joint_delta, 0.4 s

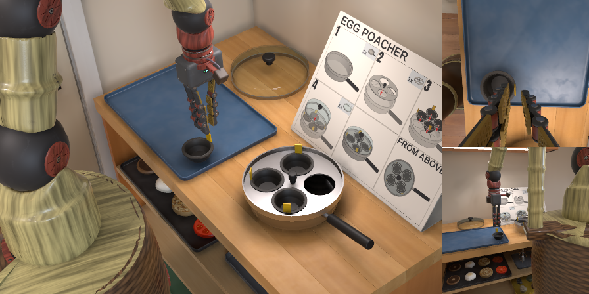R joints -40 19 36 99 1 26 -67, 415 331 95, 0 1 -100, 96 29 0, 18. Torso joints 367. Camera 64 -912 1125, 22 72 -65, 93 -36 -9

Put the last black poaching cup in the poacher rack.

R500515506492502486499500
